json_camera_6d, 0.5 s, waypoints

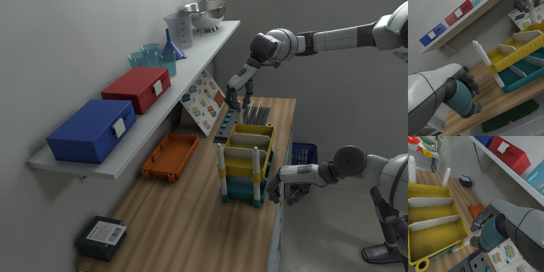R 152 -124 1294, 8 81 57, -92 28 -26, 14, tips 22 42 153, 34 74 155, 8 78 154. L 252 195 977, -16 78 61, 95 29 -13, 21, tips 21 -38 153, 33 -78 154, 9 -79 155. Base. Camera 883, -12 -82 -55
{"right": {"position": [0.152, -0.124, 1.294], "rotation": [0.374, 0.509, -0.775, -0.924, 0.278, -0.264], "gripper": 0.014, "thumb": [0.022, 0.042, 0.153], "index": [0.034, 0.074, 0.155], "middle": [0.008, 0.078, 0.154]}, "left": {"position": [0.252, 0.195, 0.977], "rotation": [0.281, -0.559, 0.780, 0.947, 0.295, -0.130], "gripper": 0.021, "thumb": [0.021, -0.038, 0.153], "index": [0.033, -0.078, 0.154], "middle": [0.009, -0.079, 0.155]}, "base": [0.000, 0.000, 0.000]}

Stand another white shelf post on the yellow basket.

{"right": {"position": [0.150, -0.141, 1.283], "rotation": [0.374, 0.509, -0.775, -0.924, 0.278, -0.264], "gripper": 0.036, "thumb": [0.022, 0.030, 0.153], "index": [0.034, 0.085, 0.155], "middle": [0.009, 0.088, 0.154]}, "left": {"position": [0.252, 0.194, 0.977], "rotation": [0.281, -0.559, 0.780, 0.947, 0.295, -0.130], "gripper": 0.021, "thumb": [0.021, -0.038, 0.153], "index": [0.033, -0.078, 0.154], "middle": [0.009, -0.079, 0.155]}, "base": [0.000, 0.000, 0.000]}
